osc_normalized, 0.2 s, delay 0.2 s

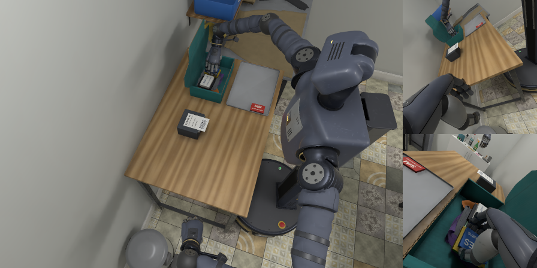R 423 -525 44, -6 11 -99, 23 97 9, 44, tips 16 16 125, 21 76 125, 4 75 125, -12 74 122, -28 72 109. L 427 383 165, 1 0 -100, -3 100 0, 38, tips 15 -20 125, 21 -73 125, 4 -73 126, -13 -73 121, -28 -76 109. Base. Camera 386 500 1217, 6 -46 -89, -99 -11 -1

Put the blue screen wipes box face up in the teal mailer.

[0.000, 0.000, 0.000, 0.000, 0.000, 0.000, -0.10, 0.000, -0.017, 0.000, 0.000, 0.011, 0.000, 0.000, 0.017, 0.000, 0.000, 0.017, 0.000, 0.000, 0.019, 0.000, 0.000, 0.000, 0.000, 0.000, 0.000, 0.000, 0.20, 0.000, 0.000, 0.000, 0.000, 0.000, 0.000, 0.000, 0.000, 0.000, 0.000, 0.000, 0.000, 0.000, 0.000, 0.000, 0.000, 0.000, 0.000]
